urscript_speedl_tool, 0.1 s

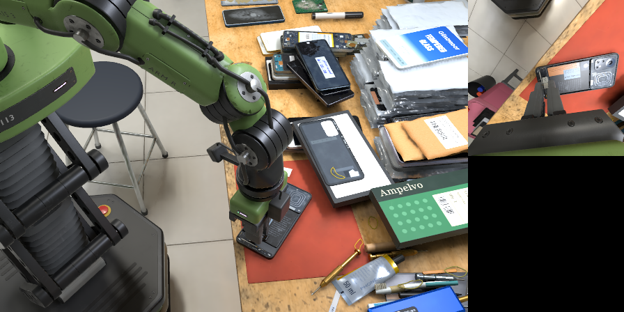R 36 701 446, 0 100 0, 54 0 84, 11. Camera 1494, 0 75 66, 100 0 0

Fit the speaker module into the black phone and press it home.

speedl(in_tool([-0.015, -0.001, 0.027, 0.00, 0.00, 0.00]), a=5)
rq_move(231)
